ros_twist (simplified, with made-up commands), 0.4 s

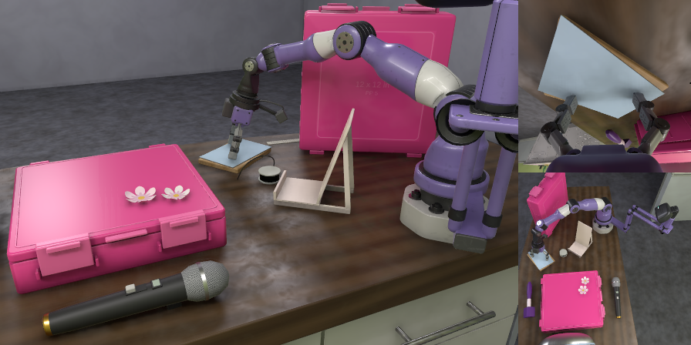R 475 -124 17, 24 11 -97, -43 90 0, 82. Camera 43 792 435, 33 -84 -42, -93 -37 0

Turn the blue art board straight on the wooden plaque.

twist: {linear: {x: -0.001, y: 0.001, z: 0.061}, angular: {x: 0.00, y: 0.00, z: 0.01}}
gripper: {position: 0.082}
